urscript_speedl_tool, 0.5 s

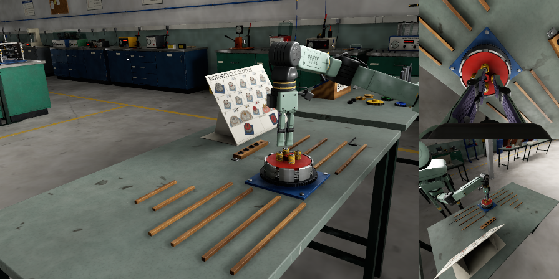R 203 338 1002, 0 100 0, -15 0 99, 18. Base. Camera 468, -1 31 95, 100 4 0

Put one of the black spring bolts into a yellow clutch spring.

speedl(in_tool([0.079, 0.227, 0.021, 0.01, 0.00, -0.22]), a=5)
rq_move(217)
set_base([0.000, 0.000, 0.000])
